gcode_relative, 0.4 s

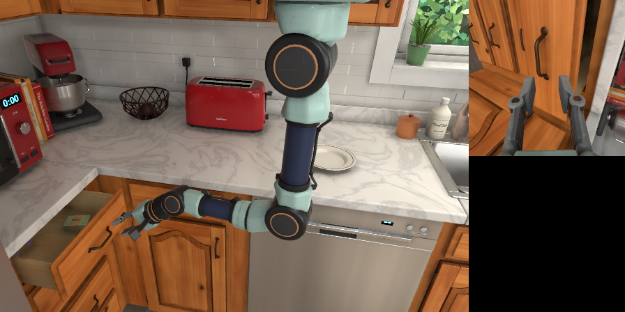R 483 -49 109, 83 1 -56, 56 0 83, 32. Camera -15 637 800, 19 -85 -50, -98 -22 1

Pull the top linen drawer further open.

G91 G1 X0.4 Y0.0 Z-18.3
